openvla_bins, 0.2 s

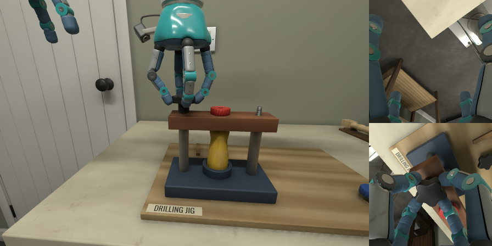R -2 -43 277, 1 95 30, 98 -7 18, 32, tips 0 -24 123, 22 0 123, 0 22 123, -24 0 123. L -213 -120 200, 0 96 29, 100 -1 5, 126, tips 0 73 123, 73 0 123, 0 -73 123, -73 0 123. Base. Camera 215, 0 -95 -30

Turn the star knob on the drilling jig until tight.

128 128 128 129 215 155 36 128 128 128 128 128 128 128 128 128 128 128 128 128 128 128 128 128 128 255 128 128 128 128 128 128 128 128 128 128 128 128 128 128 128
